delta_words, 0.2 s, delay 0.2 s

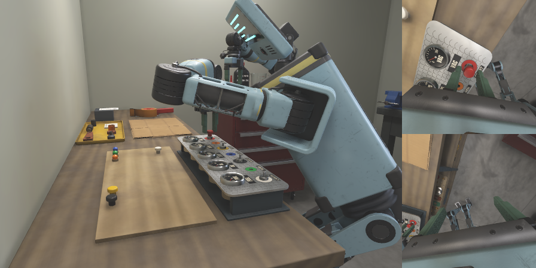R 166 75 1424, 0 100 0, 62 0 78, 110. L 34 234 1041, 0 100 1, 85 0 52, 35. Base. Camera 1152, 0 24 97, 100 0 0

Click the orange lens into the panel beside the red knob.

R right 0 L left 29 up 16 near 10 B500500500
